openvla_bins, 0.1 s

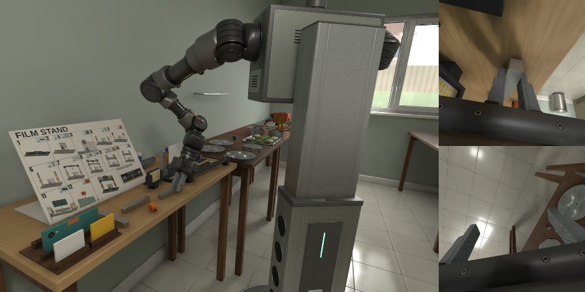R 471 -249 1349, -4 97 23, -99 -1 -14, 110. L -174 169 984, -32 92 -21, 82 16 -54, 19. Camera 417, 4 -97 -23

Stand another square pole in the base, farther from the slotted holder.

128 128 128 128 128 128 255 129 122 128 130 128 127 1
